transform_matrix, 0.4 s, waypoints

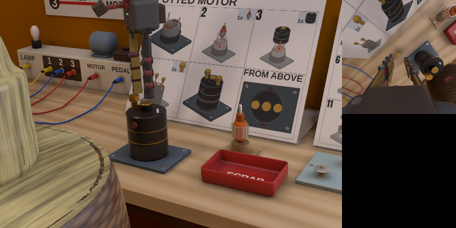R 528 104 108, 0 0 -100, -65 -76 0, 32. Camera -253 -459 411, 78 51 -36, 53 -85 -5
matrix: 0.763 -0.647 -0.001 0.528 -0.647 -0.763 -0.002 0.104 0.001 0.003 -1.000 0.108; gripper: 0.032

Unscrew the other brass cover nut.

matrix: -0.115 -0.993 -0.005 0.496 -0.993 0.115 0.002 0.091 -0.001 0.005 -1.000 0.157
